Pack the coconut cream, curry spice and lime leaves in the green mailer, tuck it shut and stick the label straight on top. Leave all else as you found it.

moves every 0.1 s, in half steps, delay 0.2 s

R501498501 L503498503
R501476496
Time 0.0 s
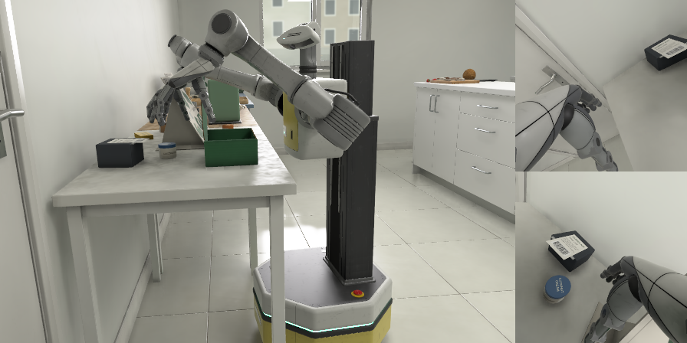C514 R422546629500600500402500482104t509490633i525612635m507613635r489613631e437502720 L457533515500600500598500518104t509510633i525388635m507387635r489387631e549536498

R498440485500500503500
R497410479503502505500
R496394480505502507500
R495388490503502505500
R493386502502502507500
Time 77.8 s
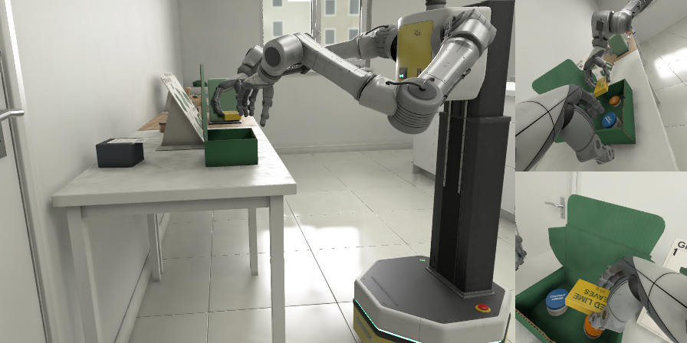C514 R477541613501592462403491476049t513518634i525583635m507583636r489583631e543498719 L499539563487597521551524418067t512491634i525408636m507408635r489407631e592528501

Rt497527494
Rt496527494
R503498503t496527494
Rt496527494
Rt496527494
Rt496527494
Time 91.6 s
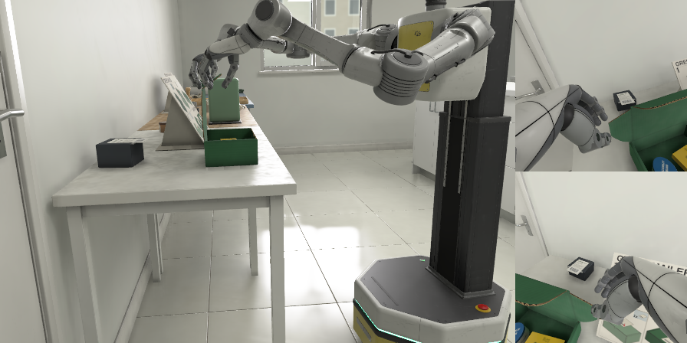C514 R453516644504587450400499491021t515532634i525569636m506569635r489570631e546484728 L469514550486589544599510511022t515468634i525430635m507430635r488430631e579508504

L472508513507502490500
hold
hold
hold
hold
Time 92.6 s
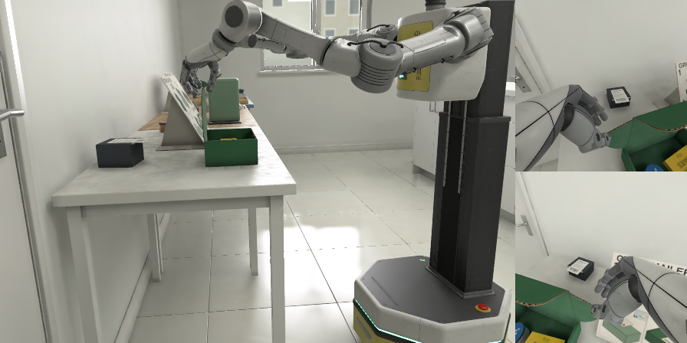C514 R453516644504586450400499491021t515532634i525569636m506569635r489570631e546484728 L462516552495587550600501509022t515468634i525430635m507430635r488430631e572504511

R504516490t500501500r500499500 L502516510t500499500
R505534480500502500500t500502500i500498500m500498500r500498500 L500534521t500495499i499502500m500501500r500502500
R506542476t500504499m500499499r500498500 L497542524t500499500i499500500r500501500e497520516
R506538478t501508498i500495499m500497499r500496500 L497540524t500497500i500503500m500504500r500503500e497518516
R506534481t500502500i500497500m500497500r500497500 L500532521i500504500r500503500e498516514
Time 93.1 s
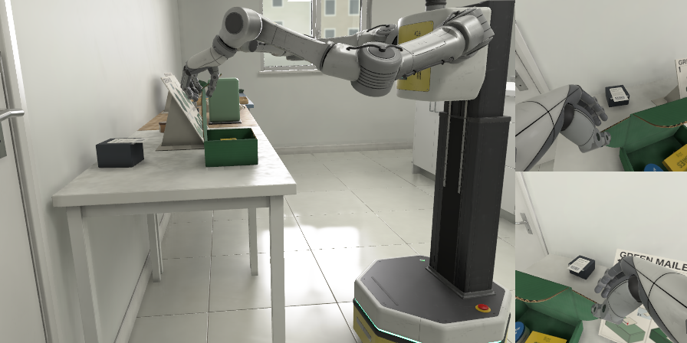C514 R453521641504587450400499491019t516533634i525568636m506568635r489569631e546486727 L462521555495587550600501509019t516466634i525431635m507431635r488431631e572507512

R505526486t500503499i500498499m500499500 L502524515
R504512490t500508497i499495498m500498499 L503512508t500496499i500501500
Rt500499501i500500501m500499500 Lt500499500
R503498500t499501500i500499500 Lt500498500i500501500m500501500
Rt499493502i501503501m500501501r500498500 L503498500t500494498i500504499m500502499r500505500
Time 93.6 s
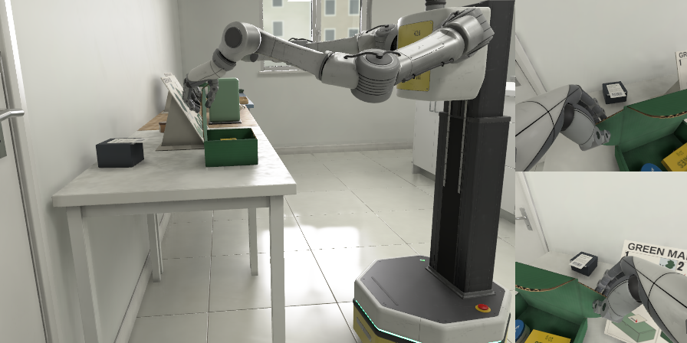C514 R454528637504586450400499491006t517541632i524562634m506565634r489566631e545490725 L461528559495587550600501509013t516463634i525434635m507434635r488434631e572510514

Rt500499501i500498500m500498500r500495500 Lt500499500i500502500m500503500r500502500
Rt500501501i500497500m500496500r500495500 Lt500498500i500503500m500504500r500504500
Ri500496500r500495500 Li500503501m500504501r500504500
Rt501504500i500496500m501496500r500495500 Lt500498501i500504500m500505500
Rt501504500i500496500m501496500r500495500 Lt500498501i500505500m500505500r500505500
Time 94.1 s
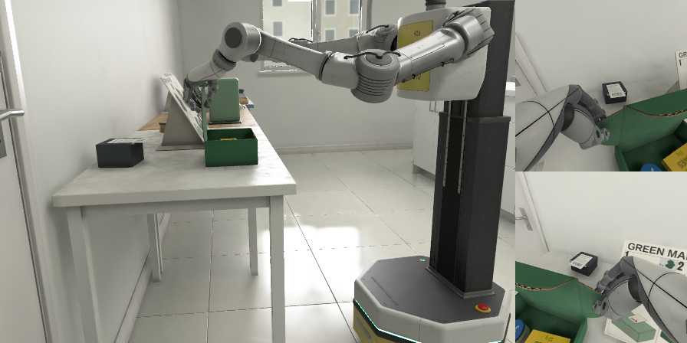C514 R454528638504586450400499492006t517539634i525561635m506562635r489560631e545490725 L461528559495587550600501509006t517460634i525438635m507439635r488439631e572511514

Rt501504500i500496500m500496500 Lt500497501i500505500m500505500r500504500
Rt500499500i500496500m500495500r500499500 Lt501495500i500505500m500501500
Rt501507498i499497499m500499500r500498499 Lt501491497i499503499m500502499r500504500
Rt502519493i498492496m500497498r500496498 Lt502480492i498508496m499505497
Rt503529487i497487493m499495496r500495498 Lt504470485i497514492m499509495r501505498
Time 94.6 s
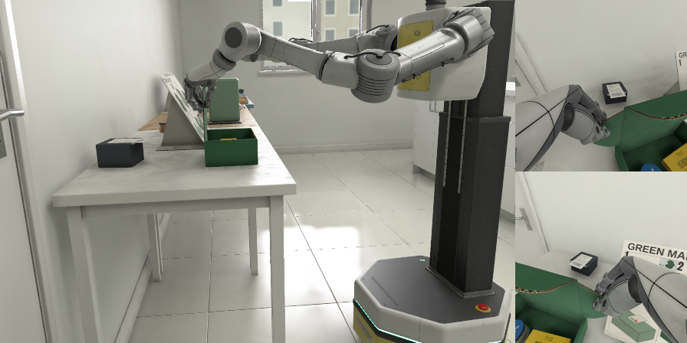C514 R454528638504586450400499492001t517540635i525557636m507557636r489557632e545490725 L461528559495587550600501509000t517459635i525443636m507442636r488443631e572510514

Rt503528487i497486493m499493496 L503498500500498500500t503471486r501506497
R504498498501502501500t503528487i497484493 L504498501500496500500t503471486i497516492m500510495
R508498500501512501500t503527488 L510498501500488500500t503472487i496516493r500505498
R514498499500526500500t503527488e501504501 L514498502500476500500t503472487r500504498
R518498498499534499500t502527488 L517496505501466501500t503472487m499509496
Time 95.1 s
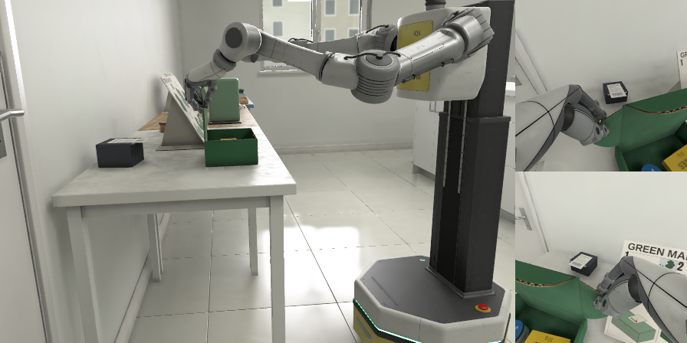C514 R454528637502587450400499495000t517544634i522557635m506557634r489556631e545491725 L461528559493587549599501513000t517456634i525442635m507443635r489445631e573512514

R518498498500536500500t502527488 L517498505501462501500t503472487i499516493
R520498496500538500500t502527488r500495498 L519498506500462500500t503471487
R520500496500538500500t502527488 L519498506500462500500t503471487
R521500495497538500500t502527488 L519498509500462500500t503471487
R521500492499540499500t502527487 L519500512501462499500t503471487i498514494r500506497
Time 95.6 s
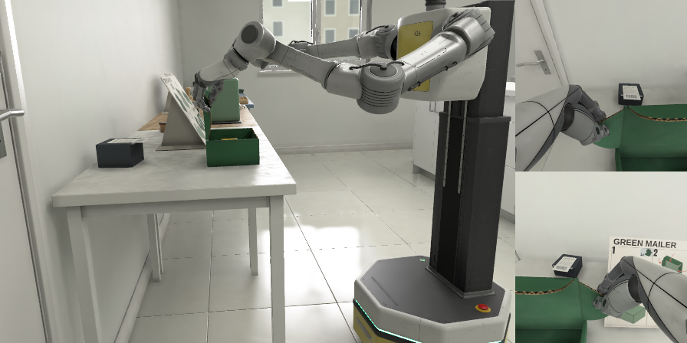C514 R458528637485587452404499527000t517543634i521557635m506557635r488556632e545494725 L465528560476587544589502545000t517457634i524443635m507443635r489443632e576518514

R521500489500540500500t501527488 L519500515503460500500t503471486
R523500486500538500500t501527487i500485493 L519500517501460501500t503471486
R525502484499538501500t501527488 L522500520499462501500t503471486
R529504480500536503500t500521491i500487494m500495497r500496498e482510451 L523502526500464503500t502478491i496510496m499507497r500504498e486512536
R541508467499528507500t500507498i499496498m500498499r500499500e485516454 L532506539500472508500t500493498i498504499m500502499r500501500
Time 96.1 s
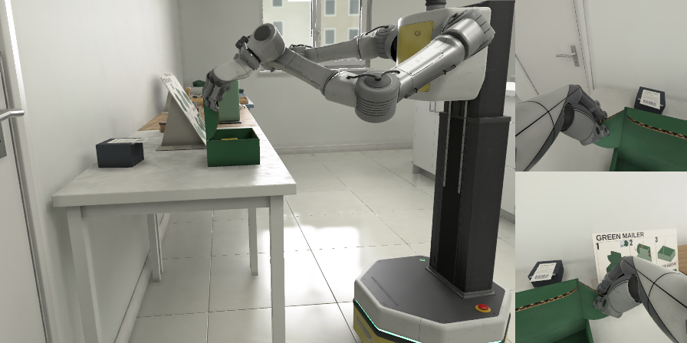C514 R462528635468586459419498559000t517543634i523557635m506557635r488556631e543498718 L469528563461586534568502573000t517457634i527443635m507443635r489444631e574524520

R550514456498518514500t500499500i498500500m500501500r500501500e489528458 L541514550499482516500t500501500i500501500m500499500r500499500
R554524457497508524500r500503501 L547524550498492523500i501501499r500497501
R552536466497502530500t500499500i499497499m500502500r500503500 L545534543497500530500t500501500m500498500
R549546482498498536500t500500499i500496498m500502500r500503500 L544544529496502534500t500499499i500504498m500498500r500498500
R546552490496498537500t500498499i500496498m500503500r500504500 L542550519496504537500t500501499i499505497m500497500r500496500
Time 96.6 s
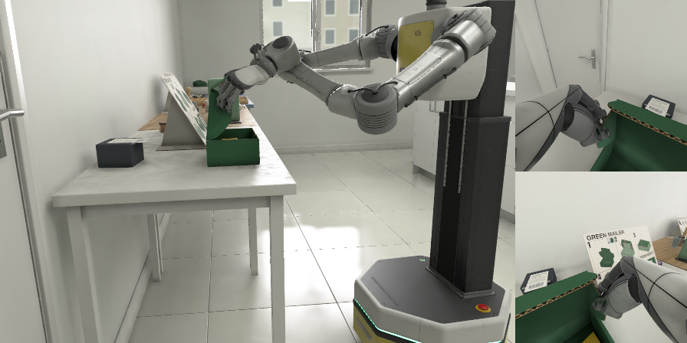C514 R473531628448577464431487571005t517540634i521564637m506558634r488557631e542506712 L479532571442577526554513583006t517461635i527435637m507442635r489443631e579535524

R541560496496496537500i500495497m500503500 L538558515496504537500t500502499i499505497m500494500r500494500e564560482
R532562497498496536500i500493497e534586504 L532562512496504537500i498506497e563554484
R528564498496498537500e547604499 L528562511496504537500i497507497m499497500r500497500e562552491
R525564499496498537500t500499500i503496499m500502501r500502500e555608496 L525562509496504537500e558548495
R523558499498498536500t500505499i504497499m500500501r500499500e554592494 L519558506496504534500i498504499
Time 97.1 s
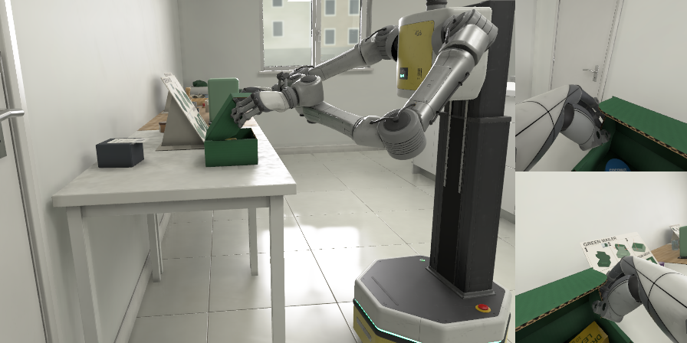C514 R482542628427557462438468572010t516537634i520566635m506561634r488561631e548520714 L487542573421556523547532583014t516464634i527433636m507436635r489437631e592548520

R517550499497498530500t500505499i501497499m500499500e546572493 L514552505496504529500t500497499i499503499m500501499r500502500
R508532497500498518500t500502499i499498499m500499499r500499500e528542493 L507532504498504517500t500499500i500501500m500501500r500501500
Rt500498500i498498500m500500499r500501500 L503514503t500501500i501500500m500499500r500499500
Ri499499500m500501500 Lt500502501i501500500
Rt499497500m500502500r500501500 Lt500503500m500498500r500498500
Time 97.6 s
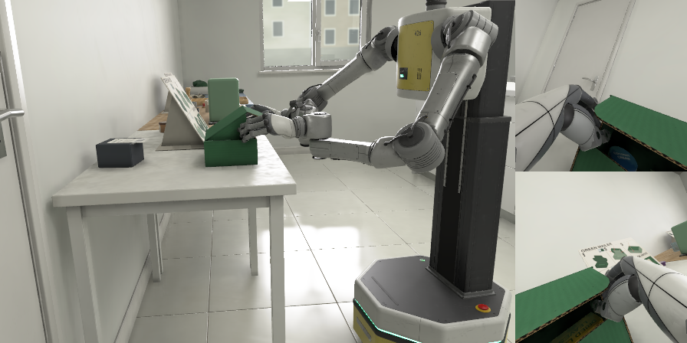C514 R485553628415536461447456573009t517539633i522568636m506561634r488562632e559541713 L490553574410536524539544581013t516464634i525432636m506437635r489437631e603556520

Rt500497500i499499499m500502500 L500502500499500499500i500500499m500498500r500498500
Rt500498500m500502500 Lt500502500r500498500
Ri499498499r500500499
Ri499497499 L500500503
Li500503500
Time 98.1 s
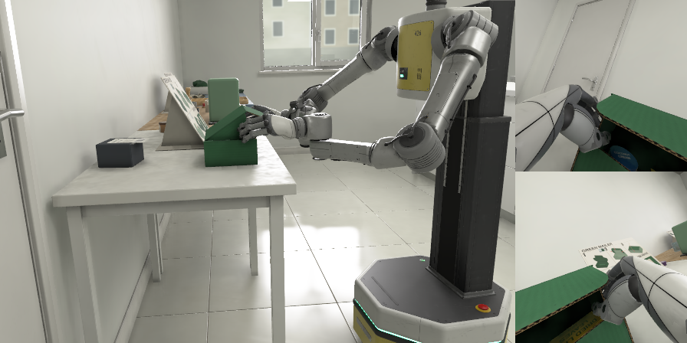C514 R485553628416536460447456572016t516535633i521570636m506564634r488563632e559541713 L490553574410536524539544581019t516467634i526429635m506434635r489434631e604557520

Ri499496499
hold
Ri500496499 Li499504499
R504498501t500498500i500498499m500503500r500502500 L504498498t500502500i499502499m500498500r500498500
R522486514e521516516 L525484490i499501499m500497500
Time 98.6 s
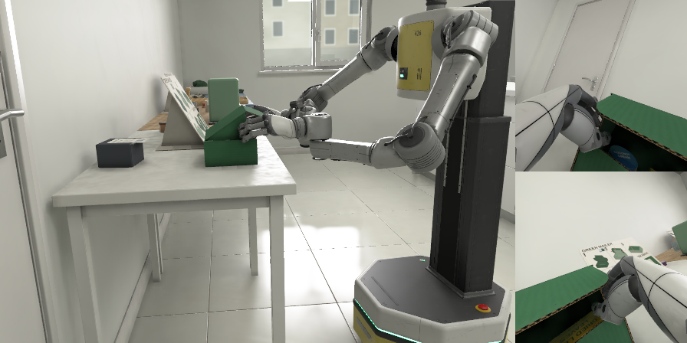C514 R485553628416536460447456572016t516535633i520570636m506564634r488564631e559541713 L490553574410536524539544581020t516467634i526429636m506434635r488434631e604557520

R540470528r500502500e530518532 L544468478m500498500
R540458539t499496501i501502500m500506501r500506500 L548456468t499504500i500498500m500495500r500494500
R531456544i502503501r500507500 L537454458t500501499m500497500r500496500
R514458550500500500500t499494501i502507501m501508501r500509500 L521456449t499504499i500494500m500494500r500494500
R499454555500498500500t500498500i503502500m501502500r500503500e507464555 L510456441499502499500t500501500i500498500m500498500r500498500e514466448
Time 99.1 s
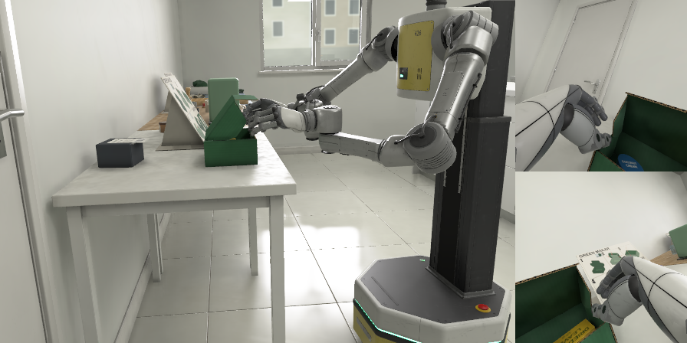C514 R493545636416537460446456572023t515531634i521571635m506570635r488570631e565542721 L499545568410537524540544581027t515471634i525428635m506429635r488428631e610555512

R486448563504496496500t499496500i503504500m500504500r500504500e502444566 L499460429494510495500t499504500i500496500m500496500r500496500e517446427
R477440568509492490500t500499500i502500500m500501500r501500500e503424575 L490464416488518492500e525426412
R467430561515486484500t499496500i501504500m500504500r500504500e500404575 L481474413485524489500t499506500i500494500m500494500r500494500e529412411
R460422550519484479500t500499500i501501500m500501500r500501500e495390565 L474482418482528487500t500502500i500498500m500498500r500498500e524406419
R461418529521482476500t499496500i501504500m500504500r500505500e487390545 L468492428481530485500t499504500i500496500m500496500r500496500e515410435
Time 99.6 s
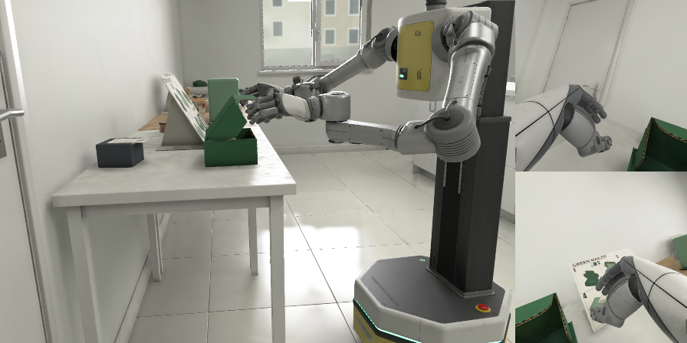C514 R489534650420543458441456567032t515527634i524575636m506575635r489575631e566531735 L498537551414542530549547574035t514475634i525423635m507424635r488423631e614545497

R465418506523480477500t500499500i500501500m500501500r500501500e479396524 L464498438481530485500t500502500i500499500m500498500r500498500e503416452
R474420484524480479500t499496500i500504500m500504500r500504500e469402502 L463504451482530484500t499505500i500495500m500495500r500495500
R481422467524482479500t500499500i500501500m500501500r500501500 L462506461482530484500t500502500i500499500m500498500r500499500
R489426452524482479500t499496500i500504500m500504500r500504500 L463508472482530484500t499504500i500496500m500496500r500496500
R495430442524482479500t500499500i500501500m500501500r500501500 L465510482481530485500t500502500i500499500m500499500r500498500
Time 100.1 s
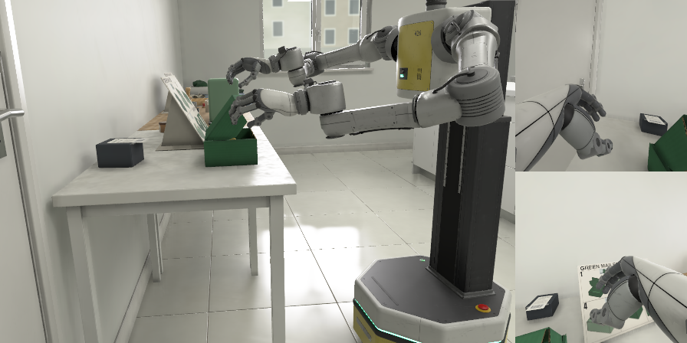C514 R480514653439566457422458547040t514523634i525579636m506579635r488580631e562504746 L489537536431559542572549550046t514480634i525417635m507418635r488418631e618522482

R502438432526482480500t499496500i500504500m500504500r500504500e450426445 L467512495481530485500t499505500i500495500m500496500r500495500
R509446424526482480500t500499500i500501500m500501500r500501500 L468514503481530485500t500501500i500499500m500499500r500499500
R514458416527482482500t499496500i500504500m500504500r500504500 L468516512481530483500t499504500i500496500m500496500r500496500
R515472409527482482500t500499500i500501500m500501500r500501500 L469516520481530483500t500501500i500499500m500499500r500499500
R516488401527482482500t499496500i500504500m500504500r500504500e452454398 L468514530481530485500t499504500i500496500m500495500r500495500
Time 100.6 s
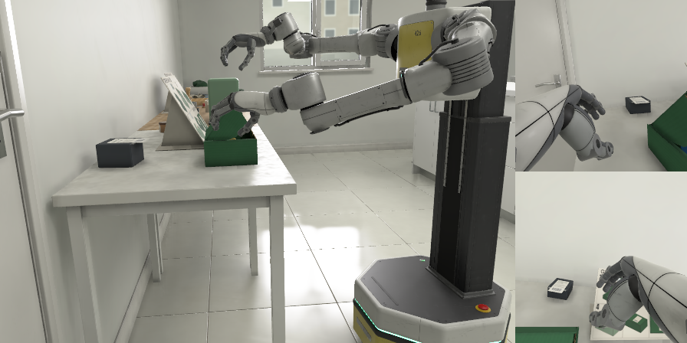C514 R480499635459585466409466524047t513519634i525583636m507583635r488583631e550484733 L481542533453574548588544519054t513484634i525414635m507414635r488414631e608506480

R516502399527484482500t500499500i500501500m500501500r500501500e457458395 L467516537481530485500t500501500i500499500m500499500r500499500
R516518399526484483500t499496500i500504500m500504500r500504500 L464516546481530485500t499504500i500496500m500496500r500496500
R512532400525486484500t499493500i500506500m500506500r500506500 L460516553481530485500t500501500i500499500m500499500r500499500
R503546406522488487500 L455516562481530485500t499504500i500496500m500496500r500496500
R499554414519488488500 L451516566481530485500t499505500i499495500m500495500r500495500
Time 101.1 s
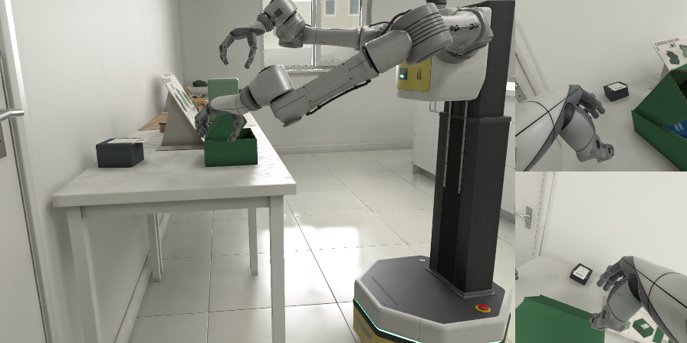C514 R485501609479596484402479502055t513515634i525587636m507587635r488588631e538473707 L472548542477587544594532487062t512488634i525410635m507410635r488409632e590489490

R497556425516490491500e489508410 L451514564482526487500
R498548439512492492500e494510422 L458510556485520489500i500498500
R501528466507496495500 L478502534491510495500
L495498514
hold
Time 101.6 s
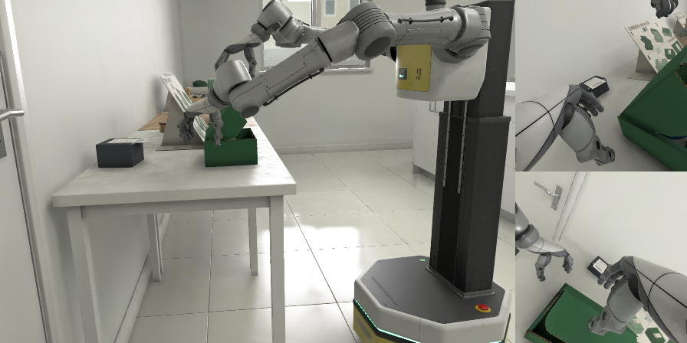C514 R484515589491600500401491491065t512510634i525592636m507592635r488592631e534474680 L460553557498594535591517461072t511493634i525405635m507405635r488404632e566485516

L506498503499500501500
hold
R499500501 L501500501
hold
R506512503 L505506512
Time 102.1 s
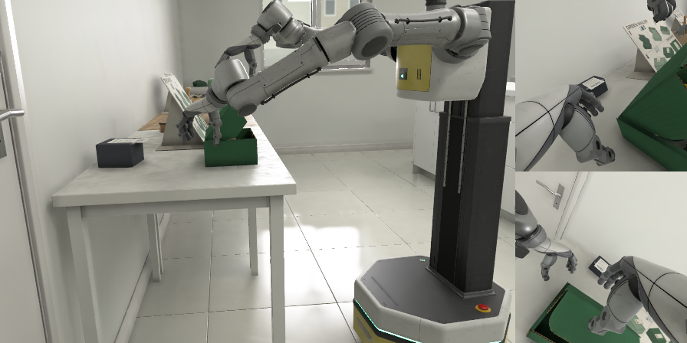C514 R484515589490599499401490491065t512510634i525592636m507592635r488592631e534475680 L460552557497594534591517461072t511493634i525405635m507405635r488404632e566485516

R513536504 L510522533
R516554503 L514536550
R514560505 L516538554
R514558505 L520530547
R510552504e500530500 L523516534
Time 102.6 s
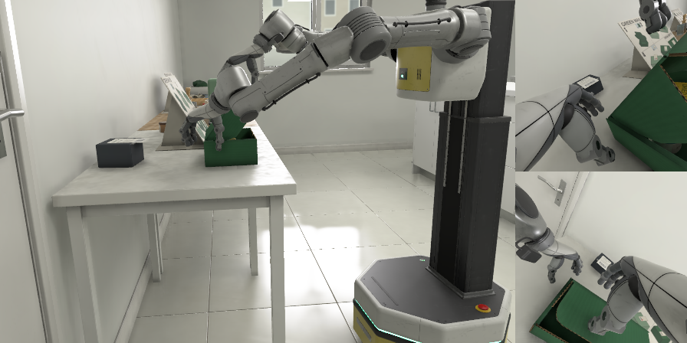C514 R487525589490599499401490491065t512510634i525592636m507592635r488592631e534481681 L462559566497594534591517461072t511493634i525405635m507405635r488404632e566487518

R506548503499500504500 L520504520
R500546503499500510500
R493544502499500516500t500500499
R490538502497500521500
R489528501496500529500t500502500
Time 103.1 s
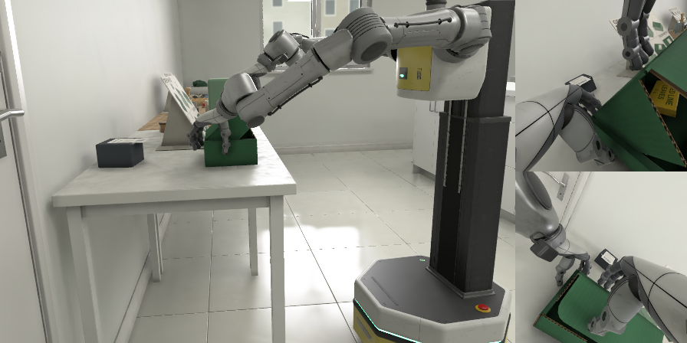C514 R487538589484599499402484491067t512508634i525592636m507592635r488592631e534489682 L465561570497594534591517461072t511493634i525405635m507405635r488404632e566487517

R487522502498500533500
R492522500497500527500t501504500e503524497
R499530501498500514500e503522497
R506530503499500501500t501505500
R513528504501500487500
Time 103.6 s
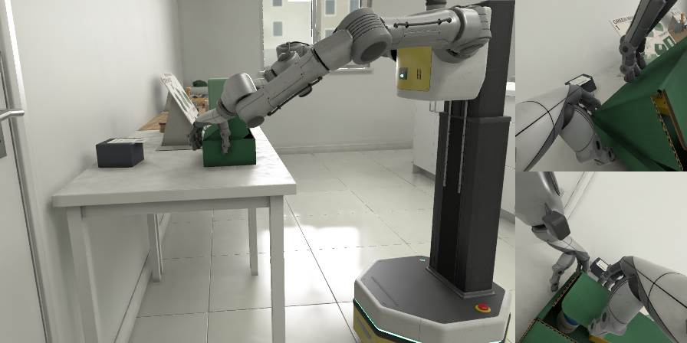C514 R484544589464593497407464491067t512508633i525592636m507592635r488592631e534496682 L465561570497594534591517461073t511493634i525404635m507405635r488404632e566487517

R517522505503500476500
R517516505504500469500t501505501 Li500502501
R517512505502500464500t501505501m500497500
R513510504504500463500t500501500i500498500m500496500
R511514502504500469500t500498500e500490492
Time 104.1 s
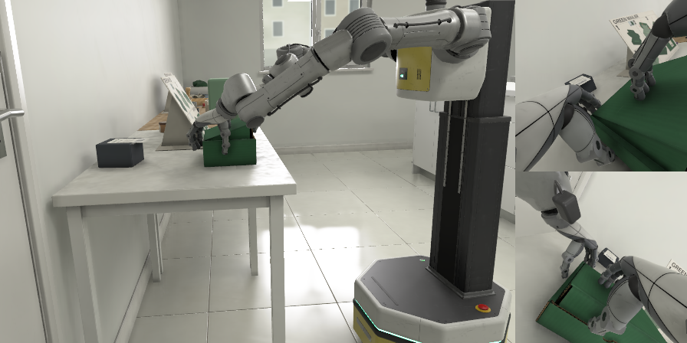C514 R488550589480598498402480491066t512512634i525593635m507595635r488592631e535497682 L465562571497594534591517461073t511493634i525405636m507405635r488404632e566487517

R510520501502500477500m499495500e499496489 Li500499499
R507516501501500487500m499495500
R506510503t500499500
R503502503500500497500
hold
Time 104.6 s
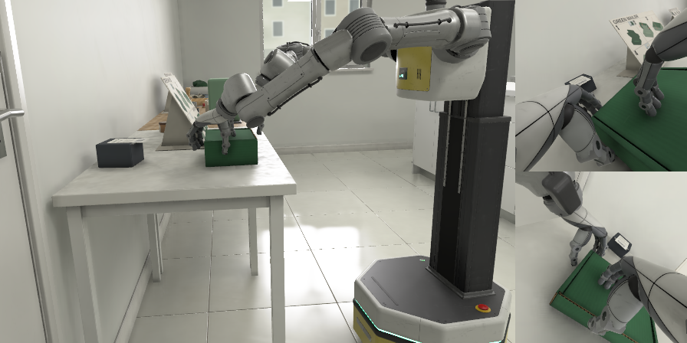C514 R491554590501600500400501490065t512510634i525592635m506591635r488592631e534496680 L465561570497594534591517461073t511493634i525405635m507405635r488404632e566487517

Ri500499500
R506494503 L497480497
R510476504m501499501 L487450491
R513460504m501501500 L482436490500498500500i500502500r500502500
R516454503 L487444494499498501500t500495500i500504500m500502500
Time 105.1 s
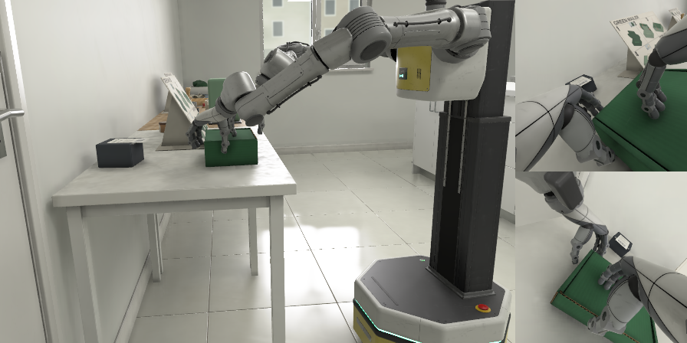C514 R491553590502600500400502490064t512510634i525592635m506590635r488592631e534496681 L464559570497594534591517461073t511493634i525405635m507405635r488404632e566487517

R513464504m500502500 L493460499t500499500i500503500m500501500r500501500
L496474502500498503500t501497500i500503500m500505500r500503500
L497482503499498504500t501496500i500505500m500505500r500505500
L499486504m500505500
L500488506499498501500t501496500i500506500m500505500r500505500
